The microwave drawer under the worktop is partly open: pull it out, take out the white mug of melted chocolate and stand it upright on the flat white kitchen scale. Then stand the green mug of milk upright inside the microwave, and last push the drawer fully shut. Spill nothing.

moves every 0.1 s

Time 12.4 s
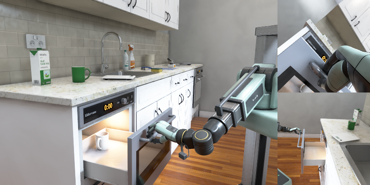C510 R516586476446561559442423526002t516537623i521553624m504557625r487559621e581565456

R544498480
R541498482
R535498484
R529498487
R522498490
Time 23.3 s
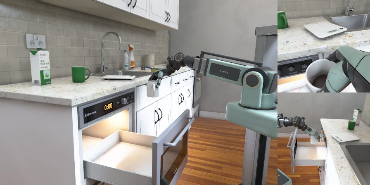C510 R524543593454582467442500581078t514503626i521602626m504592626r488599621e584508572

R495440523500506500500
R488442522500509500500
R480445521500513501500
R470451522500515501500
R462458524500516500500
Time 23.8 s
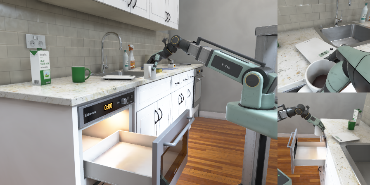C510 R520520603450582473453500588078t514503626i521602626m504592626r488599621e576488577

R455469526500516500500
R450477527500515500500t504539497i499471503
R446486528500514501500
R444491528500513500500
R444496528501512500500
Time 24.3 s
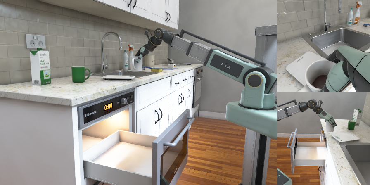C510 R496508617444582486477501597079t514502626i521601626m504591626r488599621e551478584

R444498528501511500500
R444501528501511500500
R446503527500511500500
R452504523500510501500
R460505519500508501500
